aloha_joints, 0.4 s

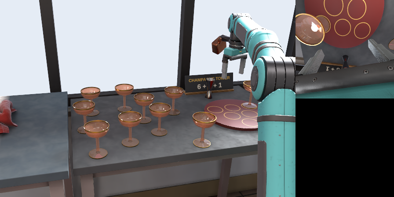R joints 41 24 64 0 92 -41, 684 -549 180, 0 0 -100, 0 100 0, 110. Camera -122 536 600, 74 -55 -39, -59 -80 1
[0.722, 0.414, 1.124, -0.002, 1.601, -0.722, 1.00]

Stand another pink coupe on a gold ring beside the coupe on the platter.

[0.570, 0.373, 1.206, 0.002, 1.561, -0.570, 1.00]
